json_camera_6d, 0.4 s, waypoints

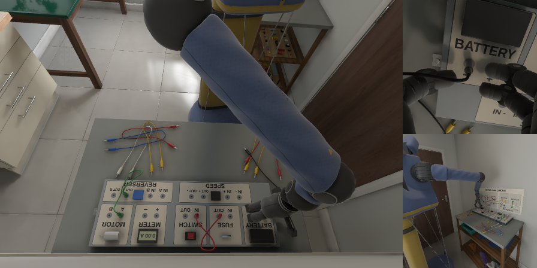R 222 278 711, -8 51 86, -99 8 -14, 33, tips 0 -29 160, 15 28 161, -15 24 161. Base. Camera 793, 8 -51 -86
{"arm": {"position": [0.222, 0.278, 0.711], "rotation": [0.143, 0.858, -0.493, -0.986, 0.081, -0.145], "gripper": 0.033, "thumb": [0.000, -0.029, 0.160], "index": [0.015, 0.028, 0.161], "middle": [-0.015, 0.024, 0.161]}, "base": [0.000, 0.000, 0.000]}

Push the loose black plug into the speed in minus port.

{"arm": {"position": [0.227, 0.261, 0.669], "rotation": [0.142, 0.859, -0.492, -0.986, 0.081, -0.144], "gripper": 0.050, "thumb": [0.000, -0.037, 0.160], "index": [0.015, 0.036, 0.161], "middle": [-0.015, 0.035, 0.162]}, "base": [0.000, 0.000, 0.000]}
